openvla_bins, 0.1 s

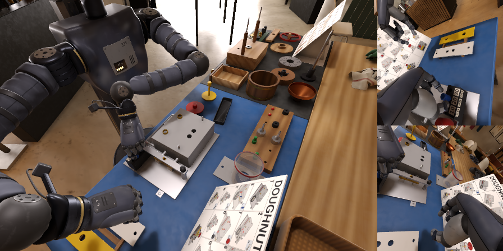R -150 210 437, 5 66 75, 84 -44 32, 18, tips 15 24 124, 15 70 125, 6 44 74, -10 40 66, -21 38 59. L -198 99 651, 7 67 74, -19 -72 67, 11, tips 16 -29 124, 16 -65 125, 7 -44 65, -10 -42 57, -23 -41 51. Base. Camera 625, -5 -66 -75

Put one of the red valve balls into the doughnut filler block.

128 128 128 128 128 128 50 128 128 128 128 128 128 128 128 128 128 128 128 128 128 128 129 124 124 128 128 128 34 128 128 128 128 128 128 127 128 129 128 128 127 128 128 127 128 128 128
